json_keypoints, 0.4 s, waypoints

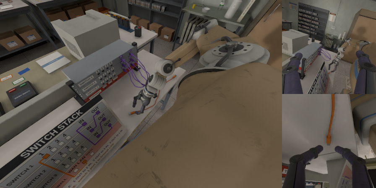R 260 -239 854, 24 44 -86, -88 48 1, 28, tips 0 -23 146, 0 22 146. L 318 180 1325, 20 -98 -7, -93 -21 30, 126, tips 0 75 146, 0 -74 147. Base. Head -50 56. Camera 62 -54 1414, 36 -43 -83, -77 -64 0
{"right": {"points": [231.6, -291.9, 957.8, 280.7, -250.1, 853.9, 238.8, -227.3, 854.2], "thumb": [0.0, -22.5, 145.7], "index": [0.0, 21.7, 146.0]}, "left": {"points": [293.9, 297.3, 1333.5, 249.9, 164.6, 1346.8, 385.9, 195.5, 1303.3], "thumb": [0.0, 74.6, 146.0], "index": [0.0, -74.1, 146.5]}, "base": [0.0, 0.0, 0.000], "head": [-0.873, 0.976]}

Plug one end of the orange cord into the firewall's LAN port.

{"right": {"points": [237.6, -279.9, 918.0, 288.0, -239.4, 814.2, 245.9, -215.9, 814.1], "thumb": [0.0, -22.8, 145.7], "index": [0.0, 21.8, 146.0]}, "left": {"points": [293.9, 297.4, 1333.5, 249.9, 164.7, 1346.8, 385.9, 195.6, 1303.4]}, "base": [0.1, 0.0, 0.000]}
